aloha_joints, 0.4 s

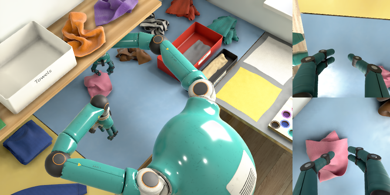R joints 111 57 -82 57 -82 84 -23, 663 -284 58, 0 1 -100, -68 -73 -1, 33, tips 0 -25 145, 12 24 147, -12 24 147. L joints 130 54 -83 117 -76 83 80, 415 46 141, 1 0 -100, 98 -17 1, 33, tips 0 25 146, 12 -25 147, -12 -24 147. Torso joints 357. Base. Camera -207 657 1614, 31 -48 -82, -87 -50 -4
[2.261, 0.946, -1.451, 2.040, -1.318, 1.443, 1.390, 0.26, 0.000, 0.025, 0.146, 0.012, -0.025, 0.147, -0.012, -0.024, 0.147, 1.945, 1.000, -1.437, 1.002, -1.428, 1.463, -0.394, 0.26, 0.000, -0.025, 0.145, 0.012, 0.024, 0.147, -0.012, 0.024, 0.147, 0.357, 0.000, 0.000, 0.000]

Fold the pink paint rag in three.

[2.261, 0.946, -1.450, 2.040, -1.318, 1.443, 1.390, 0.26, 0.000, 0.025, 0.146, 0.012, -0.025, 0.147, -0.012, -0.024, 0.147, 1.918, 1.050, -1.411, 1.067, -1.418, 1.398, -0.389, 0.26, 0.000, -0.025, 0.145, 0.012, 0.024, 0.147, -0.012, 0.024, 0.147, 0.357, 0.000, 0.000, 0.000]
